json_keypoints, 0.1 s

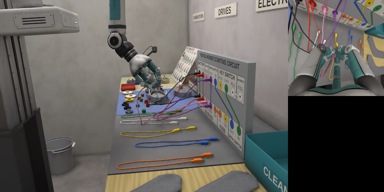R 482 103 195, 62 -26 -74, -59 -77 -22, 6, tips 0 -10 142, 8 -3 141, 5 8 141, -5 13 144, -12 -8 144. Base. Camera 375 -941 416, 4 97 -25, 100 -6 -6
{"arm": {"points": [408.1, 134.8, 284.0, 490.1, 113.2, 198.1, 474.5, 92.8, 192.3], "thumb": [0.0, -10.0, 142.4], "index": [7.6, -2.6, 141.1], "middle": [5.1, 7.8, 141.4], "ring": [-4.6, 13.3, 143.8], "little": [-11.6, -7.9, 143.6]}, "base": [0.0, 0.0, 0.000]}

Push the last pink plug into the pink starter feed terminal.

{"arm": {"points": [448.3, 141.5, 298.1, 531.1, 125.1, 212.2, 520.9, 108.5, 207.9], "thumb": [0.0, -1.5, 136.9], "index": [-5.4, 1.4, 131.1], "middle": [-3.9, -5.2, 131.4], "ring": [1.4, -6.7, 130.8], "little": [5.4, 5.1, 130.6]}, "base": [0.2, 0.0, 0.000]}
